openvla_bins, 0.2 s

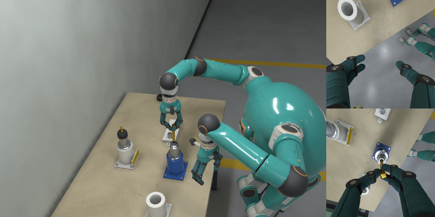R 38 80 1368, 7 80 60, 98 -17 11, 0, tips 0 -7 146, 12 10 147, -12 6 146. L 165 240 1152, 7 80 59, 76 -43 49, 70, tips 0 44 146, 12 -43 147, -12 -43 147. Base. Camera 1163, -7 -80 -60

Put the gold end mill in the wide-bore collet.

128 129 129 129 128 127 0 128 128 128 128 128 128 128 128 128 128 128 128 128 128 128 143 128 128 128 128 128 128 128 128 128 128 128 128
